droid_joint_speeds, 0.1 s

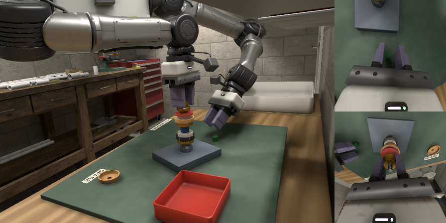R joints 73 -1 -95 100 -108 89 74, 359 128 173, 0 0 -100, 47 -88 0, 27. L joints 0 72 -43 123 -90 35 -60, 292 257 76, 11 -70 -71, -99 -15 0, 29. Torso joints 558. Base. Camera 920 -123 306, -91 33 -25, 36 93 -8

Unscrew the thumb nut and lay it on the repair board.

[0.18, -0.02, -0.17, 0.00, 0.15, -0.20, -2.13, 0.81, 0.00, 0.00, 0.00, 0.00, 0.00, 0.00, 0.00, 0.69, 0.000, 0.000, 0.000, 0.00]
